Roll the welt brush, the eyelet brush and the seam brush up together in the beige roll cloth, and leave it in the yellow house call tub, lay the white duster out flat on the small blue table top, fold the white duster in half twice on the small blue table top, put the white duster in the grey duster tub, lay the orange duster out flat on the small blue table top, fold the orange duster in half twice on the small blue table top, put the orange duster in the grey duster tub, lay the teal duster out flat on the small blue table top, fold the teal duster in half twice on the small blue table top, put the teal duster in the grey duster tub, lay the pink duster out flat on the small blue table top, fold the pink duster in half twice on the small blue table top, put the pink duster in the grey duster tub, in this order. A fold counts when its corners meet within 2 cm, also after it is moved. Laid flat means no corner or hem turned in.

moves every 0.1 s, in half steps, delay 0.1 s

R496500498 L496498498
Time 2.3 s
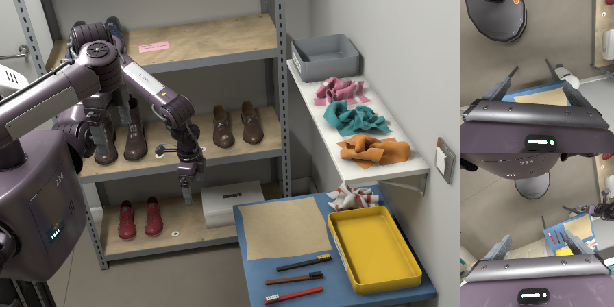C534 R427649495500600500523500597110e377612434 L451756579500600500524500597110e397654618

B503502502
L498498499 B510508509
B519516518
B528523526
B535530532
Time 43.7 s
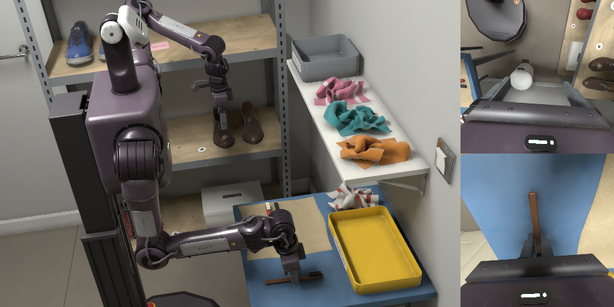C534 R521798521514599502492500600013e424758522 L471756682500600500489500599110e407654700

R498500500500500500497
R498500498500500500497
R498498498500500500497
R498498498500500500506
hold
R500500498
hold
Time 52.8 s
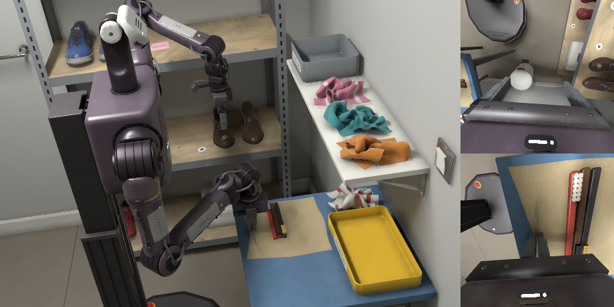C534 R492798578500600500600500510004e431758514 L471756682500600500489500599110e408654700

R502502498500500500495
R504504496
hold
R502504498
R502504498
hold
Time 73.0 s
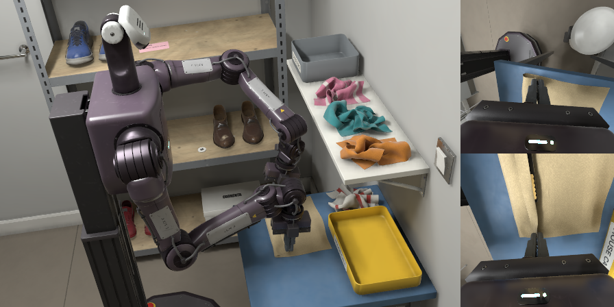C534 R520795548491600499599509510002e442757519 L512793608466594496594534509002e486689652

R496500500
L496498500500500500500
hold
hold
R502498500500500502512 L500498502500500500512
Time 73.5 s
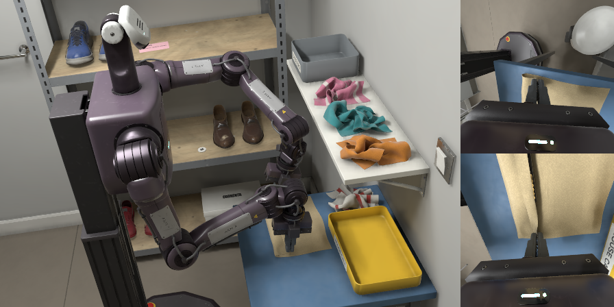C534 R520795548491600499599510510002e442757519 L512793608466594496594534509002e486689652

R506498501500500502528 L504498502500500500528
R508496503 L506496503
R510494501500500500534 L508494501500500500534
R512488501501500494500 L510488501
R514482502501500488513 L510482501500500500524
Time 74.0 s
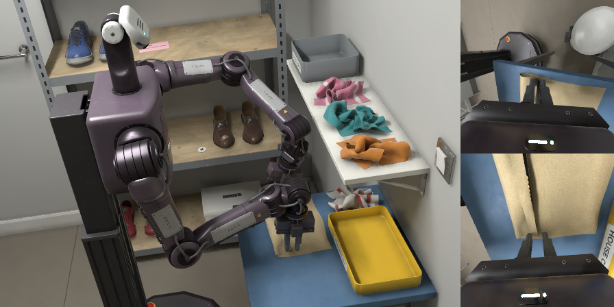C534 R522794549490599498599510510034e444756519 L514793609466594496593534509023e487689650

R514476500502500486500 L510476503e503480488
R512472497501500488500 L509474505e503480490
R506482499 L505482505
R502492500500500498500
hold
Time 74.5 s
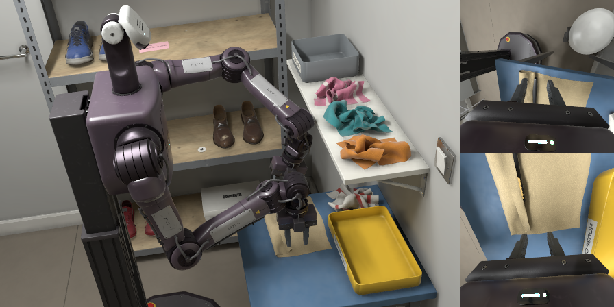C534 R526789549499600500600501510040e444756518 L517788610466594496593534509040e487685650

hold
hold
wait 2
R498500502
hold
hold
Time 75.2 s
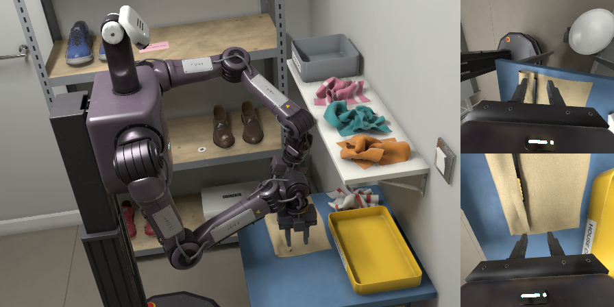C534 R526789549499600500600501510040e444756518 L517788610466594496593535509040e487685650

hold
R488498501500500498488 L488502501501500490488
R475498503500500498479 L478504499503500478479
R467498506 L470502500504500470500
R463500508500500500469 L466502502504500466469
R461502505 L464504500502500466500
